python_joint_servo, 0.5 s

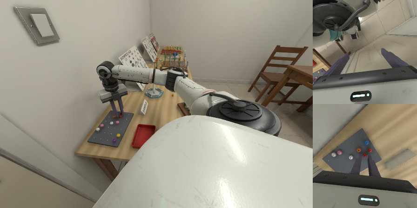R joints 72 52 -67 82 -102 97 50, 523 -352 50, 0 0 -100, -39 -92 -1, 23. L joints 21 117 29 136 -35 101 -126, 195 285 290, 0 0 -100, 0 100 0, 128. Torso joints 286. Base. Head -60 39. Camera 113 -74 486, 39 -67 -63, -87 -50 0
right.servo_j([1.261, 0.906, -1.171, 1.437, -1.777, 1.689, 0.879])
right.gripper.move(0.023)
left.servo_j([0.358, 2.035, 0.506, 2.375, -0.610, 1.764, -2.197])
left.gripper.move(0.128)
torso.move(0.286)
base.move(0.000, 0.000, 0.000)
head.move(-1.045, 0.688)

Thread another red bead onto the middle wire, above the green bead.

right.servo_j([1.248, 0.903, -1.181, 1.427, -1.783, 1.667, 0.785])
